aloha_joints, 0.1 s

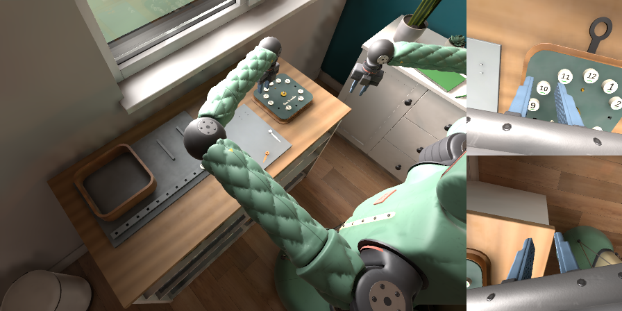R joints 101 98 -99 136 -90 92 108, 454 -513 89, 0 0 -100, -94 -34 0, 30. L joints 97 2 -100 80 -82 81 71, 768 -253 74, 0 0 -100, -9 -100 0, 33. Torso joints 527. Base. Camera 303 452 968, 32 -36 -88, -73 -69 1
[1.696, 0.038, -1.749, 1.396, -1.424, 1.415, 1.244, 0.30, 1.754, 1.717, -1.720, 2.376, -1.575, 1.607, 1.887, 0.28, 0.527, 0.000, 0.000, 0.000]

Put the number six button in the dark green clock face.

[1.715, 0.155, -1.748, 1.527, -1.424, 1.418, 1.257, 0.30, 1.754, 1.717, -1.720, 2.375, -1.575, 1.607, 1.886, 0.28, 0.527, 0.000, 0.000, 0.000]
